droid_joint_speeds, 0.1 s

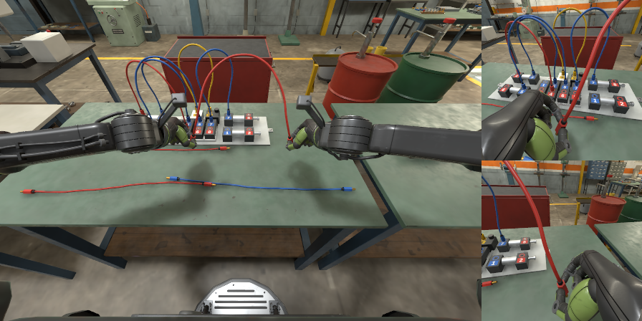R joints 99 55 -104 126 -136 64 -56, 505 -147 150, 26 48 -84, 88 -47 0, 3, tips 17 34 107, 18 58 108, 6 45 62, -11 43 56, -22 42 50. L joints 95 55 -98 125 44 -67 121, 509 145 154, 26 -48 -84, -88 -47 -1, 3, tips 17 -34 107, 19 -58 108, 7 -45 62, -10 -43 55, -22 -43 50. Torso joints 412. Base. Head 0 49. Camera 101 0 528, 66 0 -75, 0 -100 0

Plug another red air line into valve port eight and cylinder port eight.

[0.00, 0.00, 0.00, 0.00, 0.00, 0.00, 0.00, 1.00, 0.000, 0.000, 0.000, 0.000, 0.000, 0.000, 0.000, 0.000, 0.000, 0.000, 0.000, 0.000, 0.000, 0.000, 0.000, 0.00, 0.00, 0.00, 0.00, 0.00, 0.00, 0.00, 1.00, 0.000, 0.000, 0.000, 0.000, 0.000, 0.000, 0.000, 0.000, 0.000, 0.000, 0.000, 0.000, 0.000, 0.000, 0.000, 0.000, 0.000, 0.000, 0.00, 0.00, 0.00]
